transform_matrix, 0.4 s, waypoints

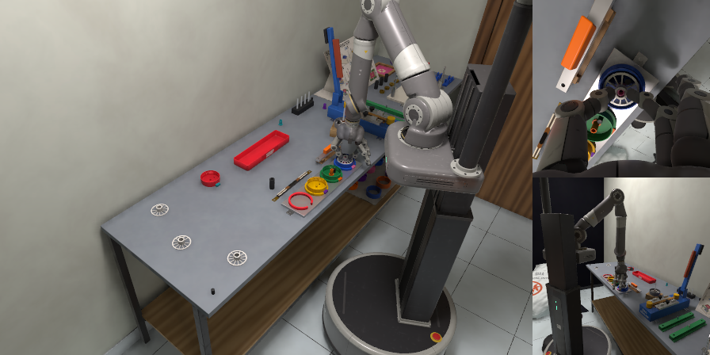R 285 -272 863, 3 -12 -99, -100 -3 -2, 18, tips 0 -22 176, 30 99 175, 0 19 177, -30 99 175. Base. Camera 355 1282 1949, 14 -77 -62, -98 -18 0
matrix: 0.024 -0.999 0.026 0.285 -0.992 -0.028 -0.123 -0.272 0.123 -0.023 -0.992 0.863; gripper: 0.018; thumb: 0.000 -0.022 0.176; index: 0.030 0.099 0.175; middle: 0.000 0.019 0.177; ring: -0.030 0.099 0.175
base: 0.000 0.000 0.000

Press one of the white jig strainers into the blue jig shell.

matrix: 0.024 -0.999 0.028 0.284 -0.992 -0.027 -0.122 -0.271 0.123 -0.025 -0.992 0.843; gripper: 0.003; thumb: 0.000 -0.013 0.172; middle: 0.000 0.006 0.172
